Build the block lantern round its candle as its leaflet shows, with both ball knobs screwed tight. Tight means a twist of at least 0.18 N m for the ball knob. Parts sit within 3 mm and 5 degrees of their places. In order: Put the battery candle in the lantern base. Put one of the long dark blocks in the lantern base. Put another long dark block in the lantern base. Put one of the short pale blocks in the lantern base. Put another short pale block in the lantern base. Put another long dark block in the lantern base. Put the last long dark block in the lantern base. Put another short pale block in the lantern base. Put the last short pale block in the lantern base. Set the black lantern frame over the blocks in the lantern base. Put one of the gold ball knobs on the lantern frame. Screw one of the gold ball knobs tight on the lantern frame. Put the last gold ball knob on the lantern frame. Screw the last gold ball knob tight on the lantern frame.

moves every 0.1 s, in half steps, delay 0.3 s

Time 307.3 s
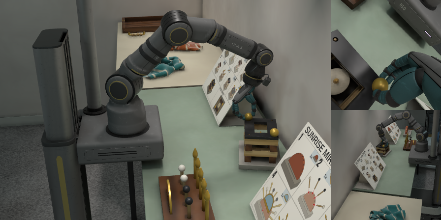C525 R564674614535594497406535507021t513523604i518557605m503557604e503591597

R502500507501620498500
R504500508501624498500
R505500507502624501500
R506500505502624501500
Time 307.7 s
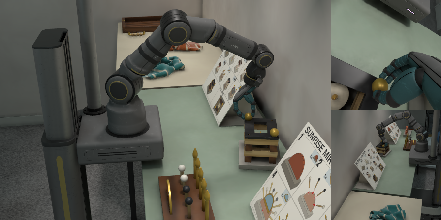C525 R564674614531594484416535541021t512522604i518556605m504556604e503590597

R507500504503624500500
R507500504501624498500
R509500502501624498500
R507500501500624500500t505519494
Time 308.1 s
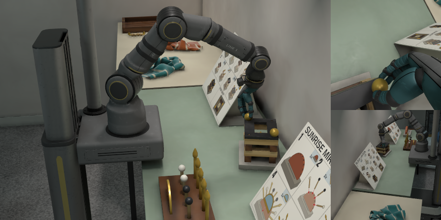C525 R564674615510594467474535590021t512522604i518555605m503556604e500588598

R508500499500624500500
R507500498501624498500
R507500495501624498500
R507500495501624498500
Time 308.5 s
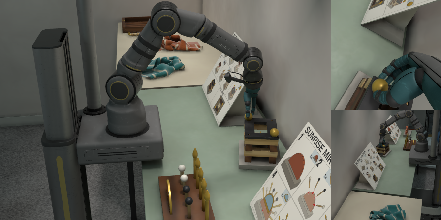C525 R565674615488594468534534588021t511522604i518555605m503556604e495584601

R505500494500624500500
R502500494500624500500
R502500494498624499500
R501500493498624499500
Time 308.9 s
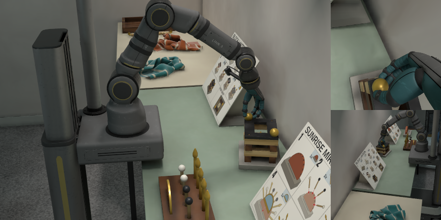C525 R565674615468594488588534534021t512522604i518555605m503556604e491581606

R499500494498624499500
R498500493500624500500t506518494
R498500493500624500500
R497500495499624502500
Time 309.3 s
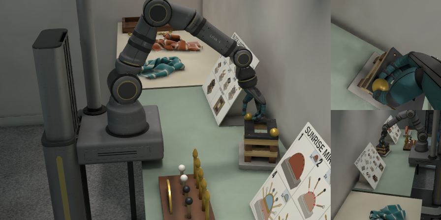C525 R566674615469594513588534466021t511523604i518555605m503557604e489581613

R495500496499624502500
R494500498499624502500
R494500498499624502500
R493500499499624502500
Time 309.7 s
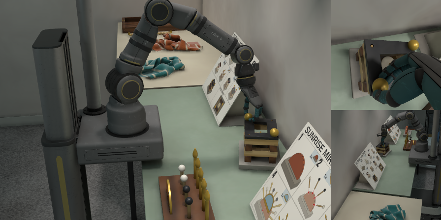C525 R565674614486594531542534416021t512523604i519556605m503557604e490583619

R493500499500624500500t506517495i498488496m500495498
R493500502500614500500
R493500502502594501500
R496500502502564501500
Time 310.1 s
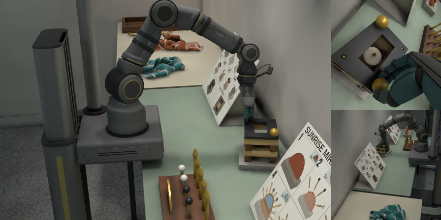C525 R565674614507594534482534408021t512523604i519556605m503557604e494586624

R499500502502534501500
hold
R500500500
hold
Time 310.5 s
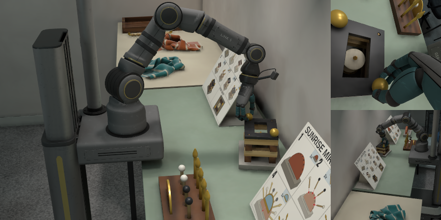C525 R565674614527594522428535440021t513523604i518556605m503556604e497589626

hold
Rt503509498i500493499m500498500
Rt500501500i500500501m500500501
Rt500499500i500501500m500501500
Rt500499500i499501500m500502500
Rt500498499i499502499m500502499
Rt500498500i500502500m500503500
Rt500494500i500505499m500505500
Ri500505500m500504501
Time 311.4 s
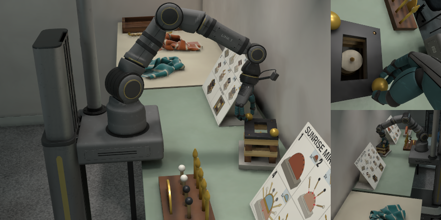C525 R564674614528594520425535444024t513521604i518558606m503558604e498590626

Ri500505500
Ri500504501
R501498498500488500500m501501500
R503496497500468500500i500503500
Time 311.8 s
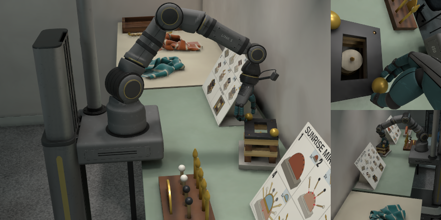C525 R564674614528594520425535444034t512516604i518562605m503563605e498590626

R505494497500438500500
R507496498500408500500
R508496496497384500500i500499500
R507498498497374500500
R508498499497372500500
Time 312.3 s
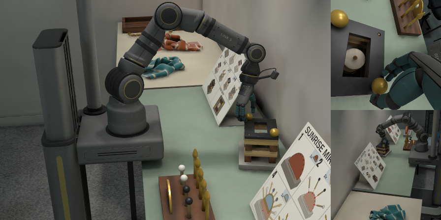C525 R565674614524594525435535433037t512515604i518565605m504564605e497589625

R509500502500372500500
R507500504500370500500
R506500505500370500500
R505500507500370500500
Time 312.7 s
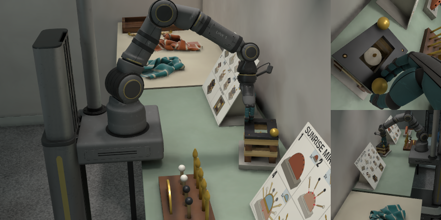C525 R565673614502594534495534406037t512515604i518565605m504564605e493585622

R503498505500372500500
R503498505500372500500
R501498506500372500500
R499500507500370500500
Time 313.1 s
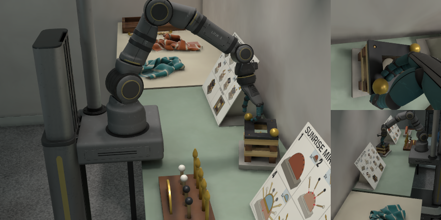C525 R566674615478594526562534429037t512515604i518564605m504564605e489582617

R498500506500370500500
R498500506500370500500
R496500505500370500500
R493500505500370500500
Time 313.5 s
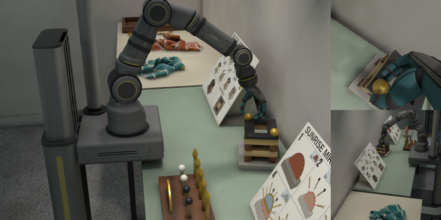C525 R565673615466594503594534492037t512515604i518564605m504564605e489581610

R493500502500370500500
R492500501500370500500
R493500499500370500500
R493500499500370500500
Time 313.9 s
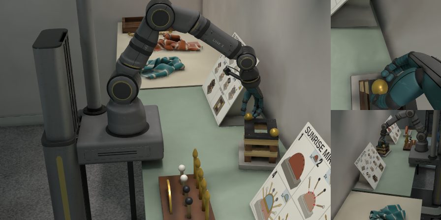C525 R565674616474594478573534559037t512515604i518564605m504564605e492582604

R493502496499370502500
R492502494499370502500
R492504494499370502500e527522499
R495504493499382502500
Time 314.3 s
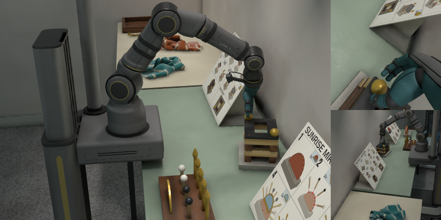C525 R564673615494594466520535592037t512515604i518564605m504564605e496585599

R497504495499404502500
R498500496500434500500
R500500497500464500500
hold
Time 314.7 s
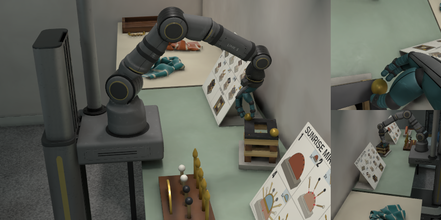C525 R564674615521594472443535574037t512515604i518564605m504564605e501589598

hold
hold
R500502500
Rt500502500i500498500m500498500
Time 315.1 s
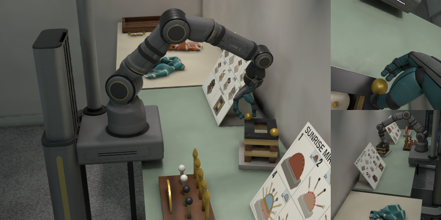C525 R564674615529594480424535554037t512515604i518564605m504564605e502590598

R501502498t500508500i500492500m500492500
Rt500511500i500488500m500489500
Rt500502500i500497500m500499500
Rt501512497i500494498m500495498
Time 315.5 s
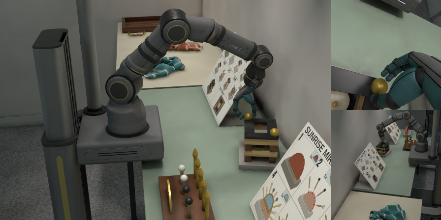C525 R564675615529594480424535554036t513515604i518564605m504564605e502590598

Rt502523492i500487495m500490496
R501502498500506500500t504530488i499481493m500487496
R500502503500538500500m500491497
R502504504500576500500t504528488i499482493
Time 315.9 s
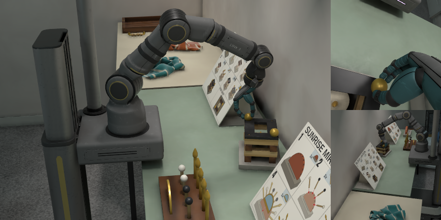C525 R564674615529594480424535554020t513524604i518555604m504558605e502590598

R505504504500606500500
R506504505503616500500t508529487
R507504504503618500500t511529487
R510504503501620498500
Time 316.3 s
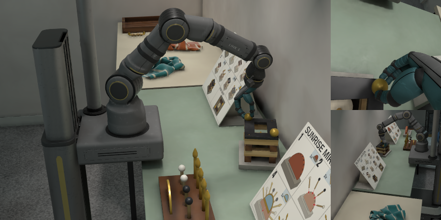C525 R564674615522594473440535572018t508524604i518554604m503555604e502589598

R510504503501620498500t515529487i498484494
R510504500501614498500
R508504499503580500500
R506504499501544498500t517530487i498485494
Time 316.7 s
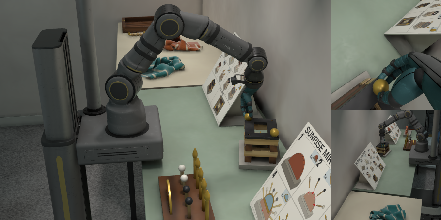C525 R564674615500594465500535594017t504525603i519553604m503556604e498587599

Rt518529487
R504504498500506500500t520529487
hold
hold
